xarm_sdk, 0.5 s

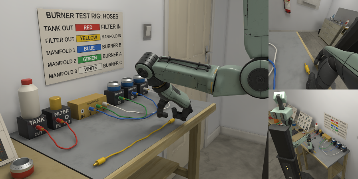R 236 -238 27, 13 -28 -95, -99 -13 -10, 21, tips 22 28 128, 23 84 130, 8 53 89, -13 48 80. Base. Camera 304 675 383, 8 -96 -25, -100 -8 -2
arm.set_servo_cartesian([236.4, -237.6, 26.6, -174.0, -17.1, -84.5])
arm.set_gripper_position(153)
arm.move_thumb(22.5, 28.5, 128.4)
arm.move_index(22.7, 84.0, 130.3)
arm.move_middle(7.8, 52.6, 89.4)
arm.move_ring(-13.3, 48.3, 79.6)
base.move(0.0, 0.0, 0.0)

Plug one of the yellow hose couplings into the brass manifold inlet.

arm.set_servo_cartesian([237.9, -253.6, 17.5, -177.0, -16.0, -83.7])
arm.set_gripper_position(175)
arm.move_thumb(22.5, 26.5, 128.4)
arm.move_index(22.7, 86.0, 130.3)
arm.move_middle(7.9, 52.2, 88.9)
arm.move_ring(-13.4, 48.1, 79.1)
